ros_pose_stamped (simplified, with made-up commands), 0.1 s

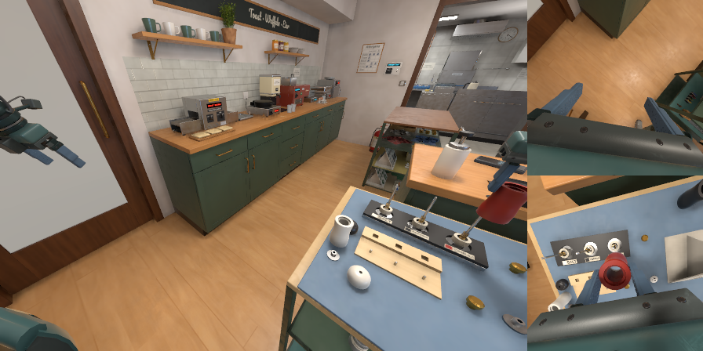R 540 -447 1088, 15 -8 -98, -43 -90 1, 49. L 444 695 1084, 39 0 -92, 3 -100 1, 110. Base. Camera 117 19 1311, 84 18 -51, 21 -98 0
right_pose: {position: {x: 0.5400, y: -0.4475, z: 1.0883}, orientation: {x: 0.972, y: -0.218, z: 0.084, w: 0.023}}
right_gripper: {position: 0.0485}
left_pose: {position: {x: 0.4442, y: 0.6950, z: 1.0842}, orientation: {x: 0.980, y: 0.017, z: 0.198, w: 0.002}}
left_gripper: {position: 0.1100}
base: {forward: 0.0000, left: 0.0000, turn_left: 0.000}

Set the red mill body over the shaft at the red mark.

right_pose: {position: {x: 0.5519, y: -0.4525, z: 1.0878}, orientation: {x: 0.972, y: -0.218, z: 0.084, w: 0.023}}
right_gripper: {position: 0.0386}
left_pose: {position: {x: 0.4442, y: 0.6952, z: 1.0838}, orientation: {x: 0.980, y: 0.017, z: 0.197, w: 0.002}}
base: {forward: -0.0001, left: 0.0000, turn_left: 0.000}
